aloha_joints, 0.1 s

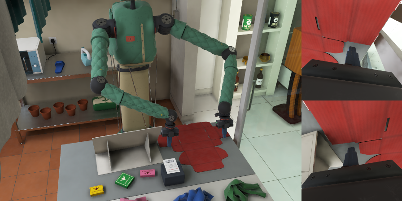R joints 72 11 -106 80 57 -70 80, 799 101 808, 26 -10 -96, 1 99 -11, 0. L joints 50 59 -75 88 61 -56 34, 797 499 808, 26 0 -97, -1 100 0, 0. Torso joints 844. Base. Camera 2221 -292 2138, -82 16 -55, 20 98 -2
[0.878, 1.037, -1.317, 1.529, 1.069, -0.978, 0.592, 0.00, 1.248, 0.195, -1.858, 1.390, 0.993, -1.224, 1.401, 0.00, 0.844, 0.000, 0.000, 0.000]

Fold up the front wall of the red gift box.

[0.863, 1.028, -1.320, 1.519, 1.058, -0.961, 0.594, 0.00, 1.232, 0.195, -1.865, 1.384, 0.976, -1.211, 1.406, 0.00, 0.845, 0.000, 0.000, 0.000]
